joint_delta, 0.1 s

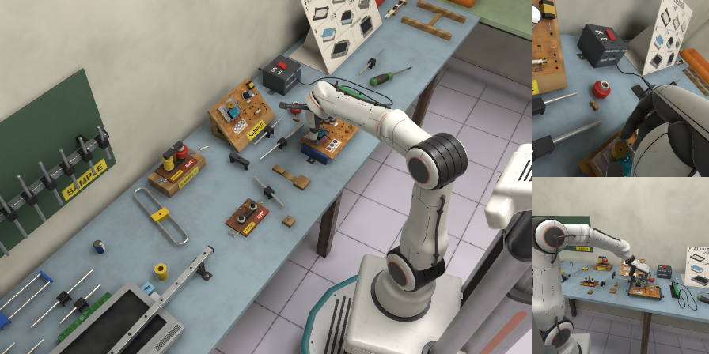R joints 42 3 111 -49 50 50, 429 -427 58, -1 0 -100, 12 -99 -1, 25, tips 25 34 155, 24 98 157, 8 62 104, -14 58 92, -30 56 82. Torso joints 270. Base. Camera 248 737 1257, 18 -60 -78, -96 -29 1

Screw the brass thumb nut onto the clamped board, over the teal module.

R499500500499500501499t499502500i500500500m500500501r500500502l500500502
